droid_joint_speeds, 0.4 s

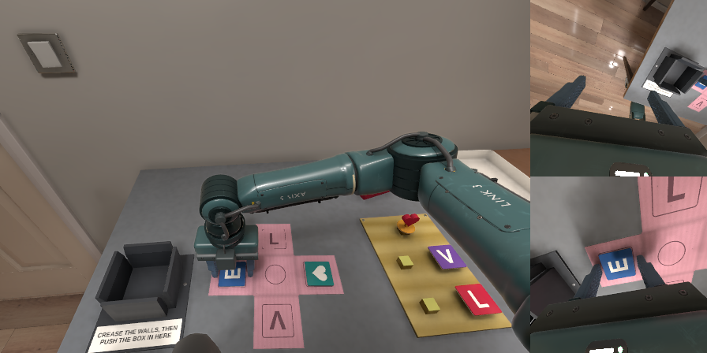R joints 78 19 -97 101 -103 82 -84, 393 -20 816, -1 0 -100, -22 -97 1, 63. L joints 101 74 -84 108 -81 105 -145, 400 371 1034, -1 0 -100, 0 -100 0, 110. Torso joints 366. Base. Camera 112 -20 1303, 74 -18 -65, -24 -97 0

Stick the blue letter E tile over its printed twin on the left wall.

[0.02, 0.25, -0.01, 0.23, -0.01, -0.01, -0.02, 0.43, 0.00, 0.00, 0.00, 0.00, 0.00, 0.00, 0.00, 0.00, 0.000, 0.000, 0.000, 0.000]
